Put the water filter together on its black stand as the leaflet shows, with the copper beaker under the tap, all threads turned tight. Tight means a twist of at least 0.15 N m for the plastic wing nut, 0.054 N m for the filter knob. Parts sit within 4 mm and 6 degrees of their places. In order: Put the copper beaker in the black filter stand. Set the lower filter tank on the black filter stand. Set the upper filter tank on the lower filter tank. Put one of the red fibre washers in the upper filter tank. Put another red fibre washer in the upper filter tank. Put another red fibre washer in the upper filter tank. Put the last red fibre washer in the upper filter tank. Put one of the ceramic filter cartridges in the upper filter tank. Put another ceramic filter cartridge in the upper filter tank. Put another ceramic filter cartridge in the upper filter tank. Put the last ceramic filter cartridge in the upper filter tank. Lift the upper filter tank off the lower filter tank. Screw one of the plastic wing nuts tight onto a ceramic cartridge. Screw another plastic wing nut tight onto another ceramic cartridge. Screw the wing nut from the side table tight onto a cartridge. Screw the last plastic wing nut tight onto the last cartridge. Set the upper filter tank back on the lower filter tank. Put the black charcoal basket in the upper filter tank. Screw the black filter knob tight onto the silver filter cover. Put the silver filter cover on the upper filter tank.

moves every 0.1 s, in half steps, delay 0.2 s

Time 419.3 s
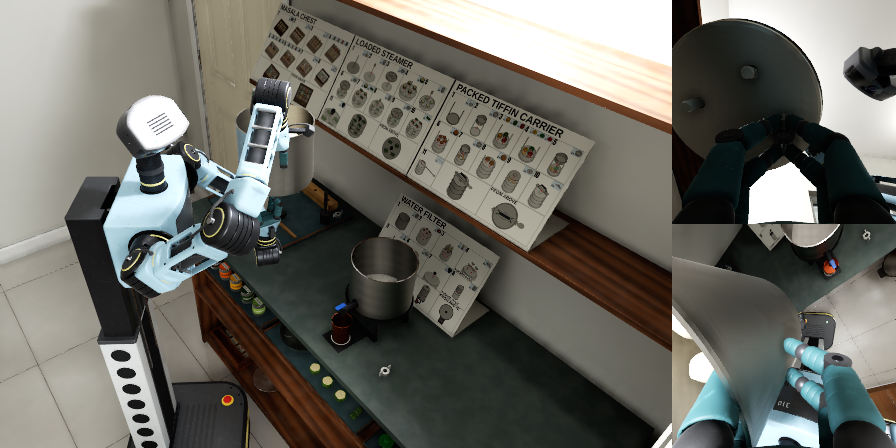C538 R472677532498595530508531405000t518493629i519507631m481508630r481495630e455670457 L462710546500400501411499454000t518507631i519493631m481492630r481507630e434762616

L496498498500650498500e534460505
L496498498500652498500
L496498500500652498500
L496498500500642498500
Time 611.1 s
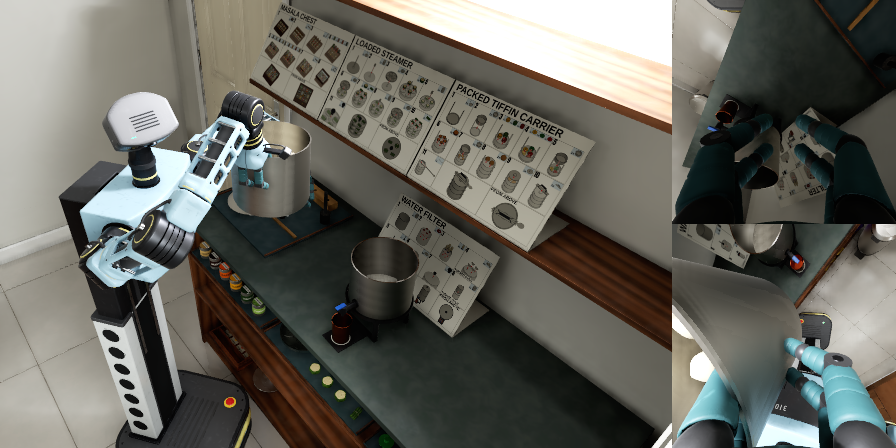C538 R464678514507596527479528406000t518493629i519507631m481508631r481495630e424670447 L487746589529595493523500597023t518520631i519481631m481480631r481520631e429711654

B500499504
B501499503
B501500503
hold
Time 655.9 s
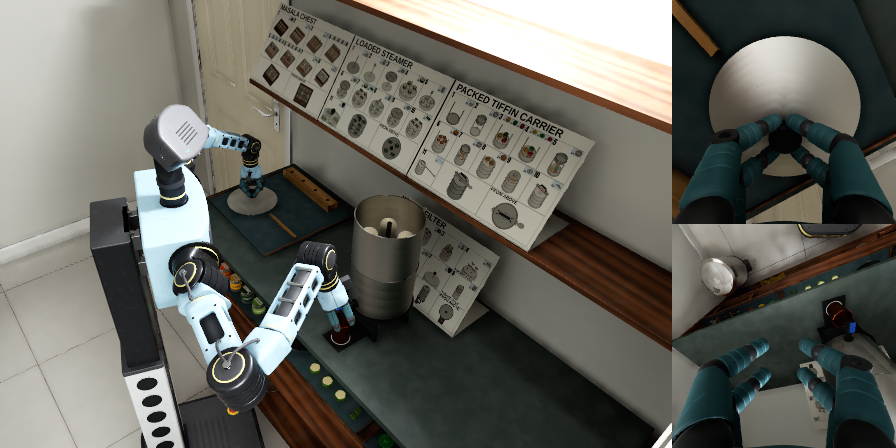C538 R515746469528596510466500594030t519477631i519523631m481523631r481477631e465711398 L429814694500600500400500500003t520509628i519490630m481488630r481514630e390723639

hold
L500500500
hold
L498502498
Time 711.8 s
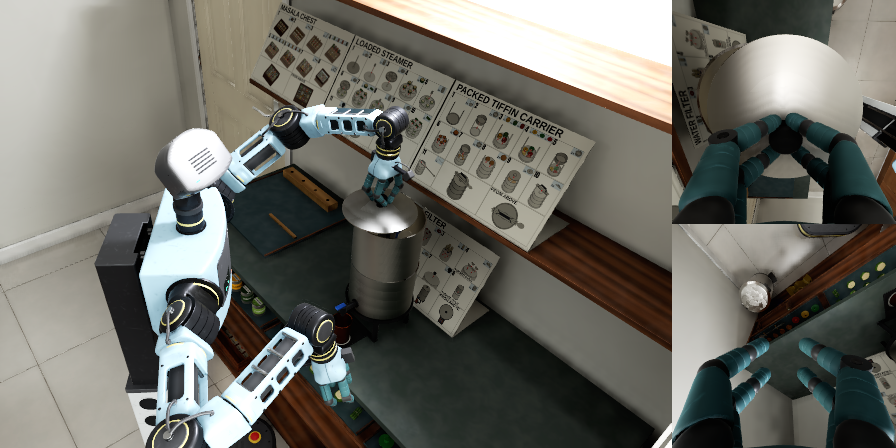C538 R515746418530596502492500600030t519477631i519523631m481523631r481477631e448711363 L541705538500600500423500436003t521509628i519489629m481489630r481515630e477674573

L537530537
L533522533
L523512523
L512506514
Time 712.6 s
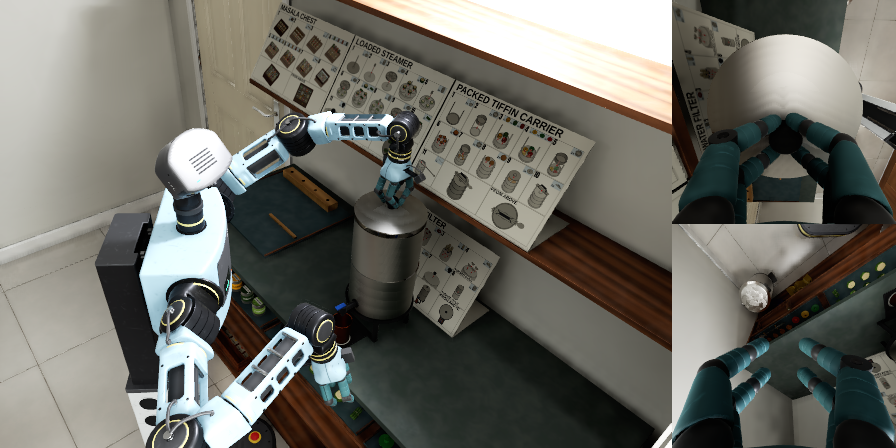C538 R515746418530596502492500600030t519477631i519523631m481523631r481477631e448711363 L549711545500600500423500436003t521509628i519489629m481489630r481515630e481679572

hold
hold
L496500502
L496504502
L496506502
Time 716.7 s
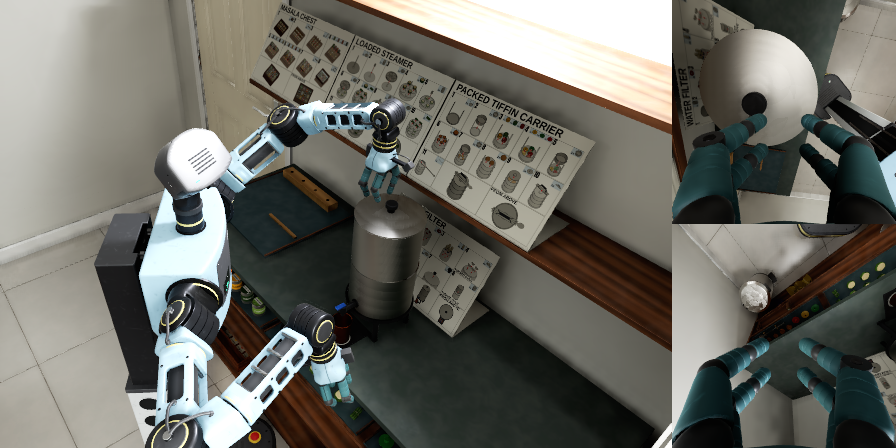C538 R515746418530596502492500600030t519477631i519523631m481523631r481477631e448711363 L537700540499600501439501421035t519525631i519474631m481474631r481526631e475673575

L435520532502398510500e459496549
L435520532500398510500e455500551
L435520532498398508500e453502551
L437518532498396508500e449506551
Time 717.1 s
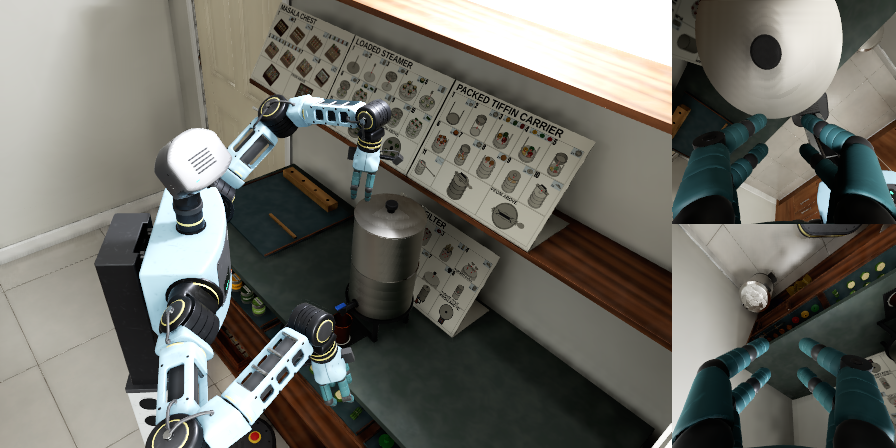C538 R515746418529596502492500600030t519477631i519523631m481523631r481477631e448711363 L526703544495600501491500400035t519525631i519474631m481474631r481526631e468671584

L437518532498396508500e445508550
L437518530496398508500e443512550
L437520530494398508500e438518552
L441522530494398506500e436524552
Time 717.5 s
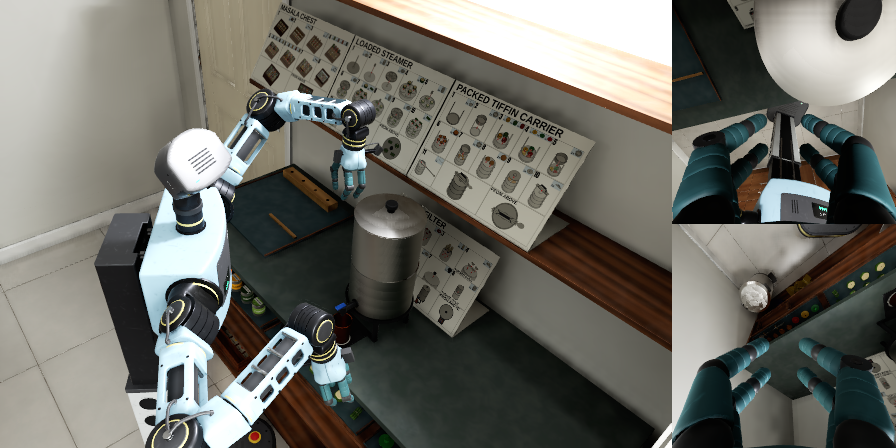C538 R515746418529596502492500600030t519477631i519523631m481523631r481477631e448711363 L516706549492600495549500413035t519525631i519474631m481474631r481526631e459672593

L449530533494398506500e444540554
L461536533494398504500e452552553
L475546533492398504500e463568551
L485552534492398502500e465572547
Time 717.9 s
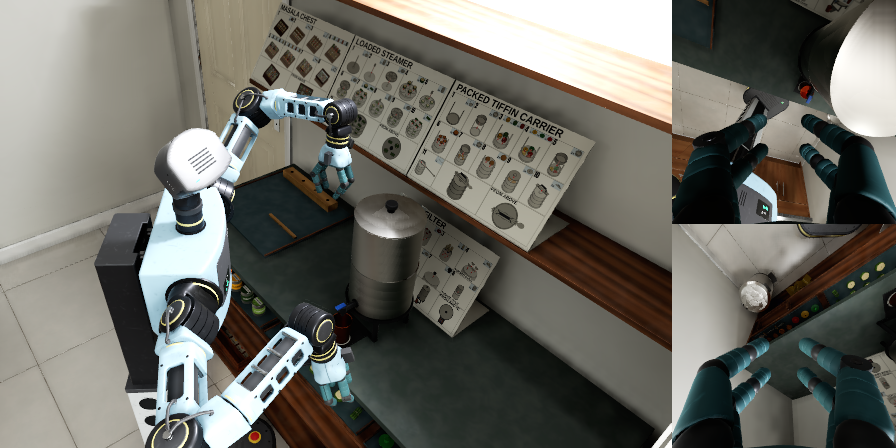C538 R515746418530596502492500600030t519477631i519523631m481523631r481477631e448711363 L506710554494599487590499456035t519525631i519474631m481474631r481526631e448676602

L491558534492398502500e467574541
L493560536494398500500
L493560534494398498500
L493560534494398498500
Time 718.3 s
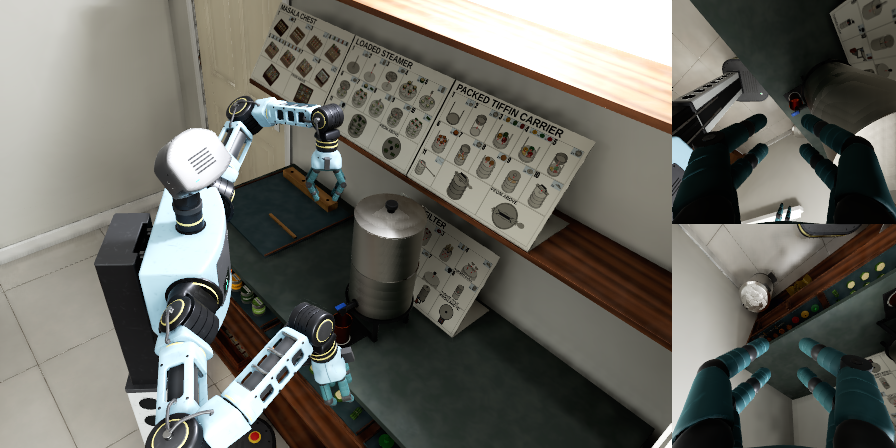C538 R515746419529596502492500600030t519477631i519523631m481523631r481477631e448711363 L503719559503598481599500514035t519525631i519474631m481474631r481526631e441688611

L491558532494398496500
L493560532496398496500
L493560532496398494500
L495558532498400494500
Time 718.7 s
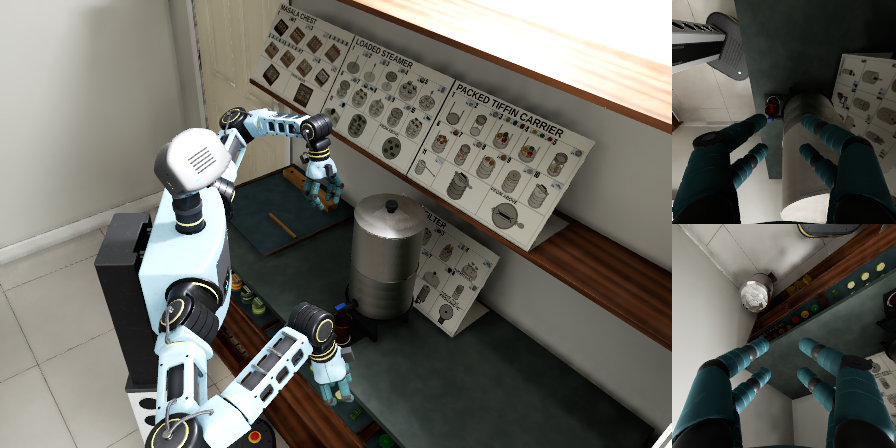C538 R515746419529596502492500600030t519477631i519523631m481523631r481477631e448711363 L503729565515597482574500567035t519525631i519474631m481474631r481526631e434699615

L493554530498406494500
L495548526500416494500
L495538518500436496500
L496526512500454496500
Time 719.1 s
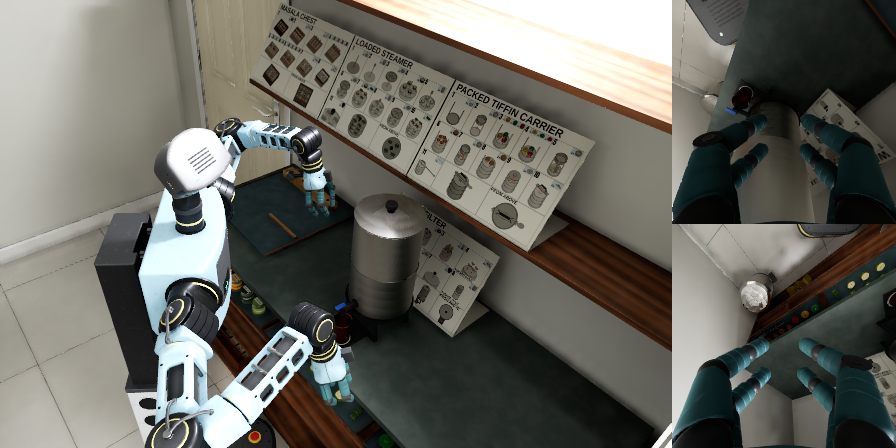C538 R515746419529596502492500600030t519477631i519523631m481523631r481477631e448711363 L502739571526596493524500597035t519525631i519474631m481474631r481526631e428709617

hold
hold
L498500502
hold
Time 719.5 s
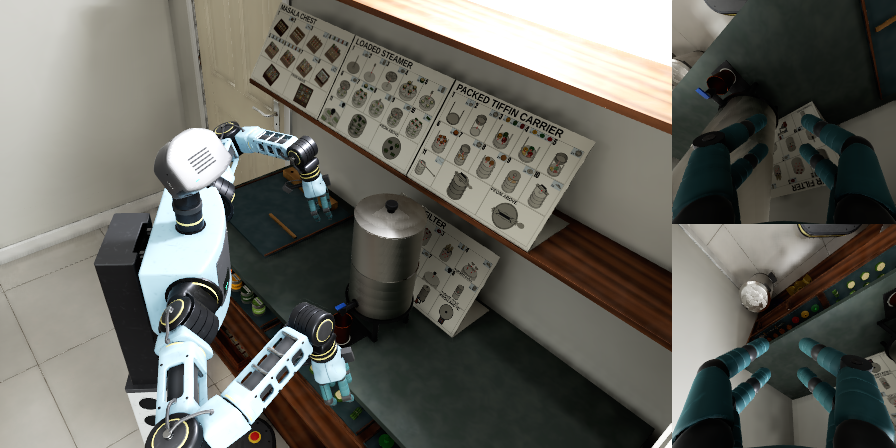C538 R515746419529596502492500600030t519477631i519523631m481523631r481477631e448711363 L502745574529596502493500600035t519525631i519474631m481474631r481526631e427711617

L498500502500500500500
hold
hold
hold
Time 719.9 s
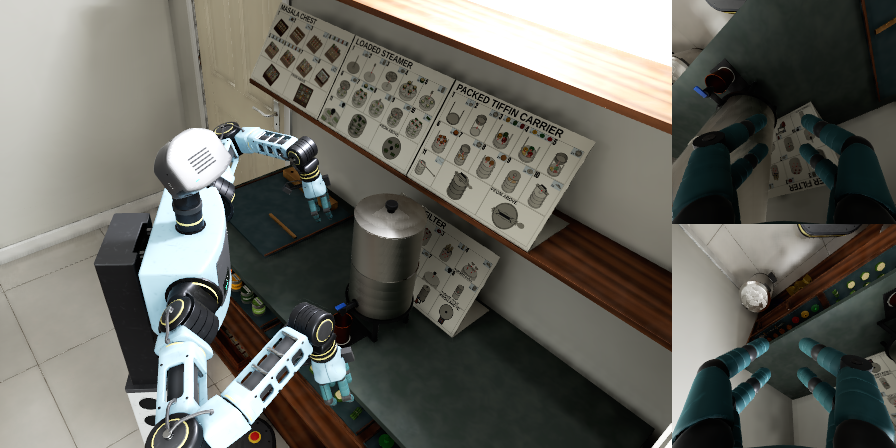C538 R515746419530596502492500600030t519477631i519523631m481523631r481477631e448711363 L502745574529596502492500600035t519525631i519474631m481474631r481526631e426711617

hold
hold
hold
hold
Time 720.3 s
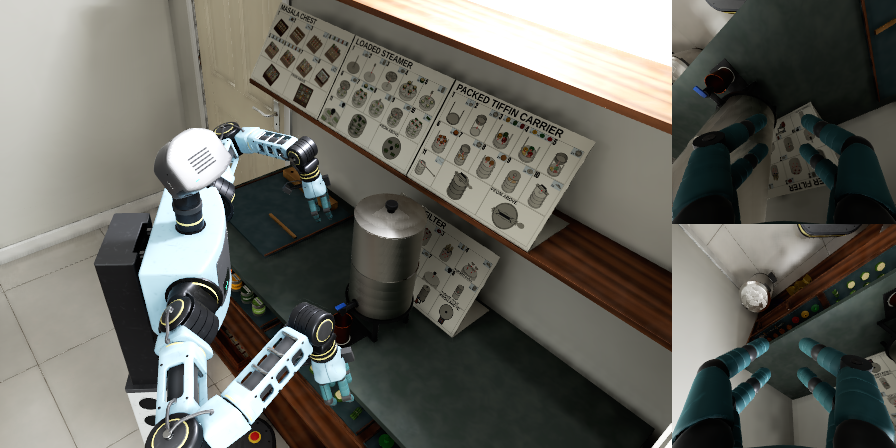C538 R515746419530596502492500600030t519477631i519523631m481523631r481477631e448711363 L502745574529596502492500600035t519525631i519474631m481474631r481526631e426711617

done
